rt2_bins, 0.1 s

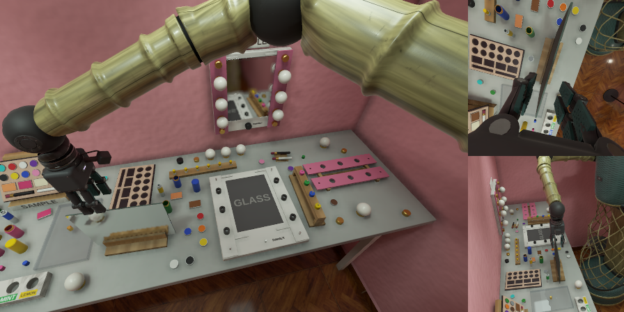R 697 306 1062, 0 -1 -100, -95 32 0, 45. Camera 255 126 1541, 62 -32 -72, -46 -89 0

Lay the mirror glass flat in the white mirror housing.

0 128 128 124 128 128 129 152
